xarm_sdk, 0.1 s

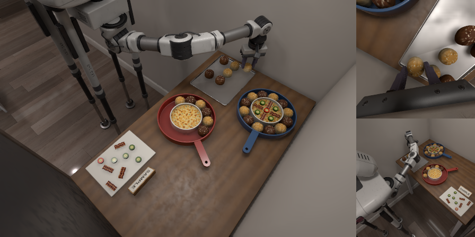R 765 394 71, 1 1 -100, -68 -73 -2, 43. Camera 1032 -456 830, -36 40 -84, 75 66 0
arm.set_servo_cartesian([765.1, 394.0, 71.5, -179.0, -0.2, -42.7])
arm.set_gripper_position(335)

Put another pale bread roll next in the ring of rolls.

arm.set_servo_cartesian([766.7, 364.3, 98.8, -179.1, -0.2, -42.7])
arm.set_gripper_position(331)
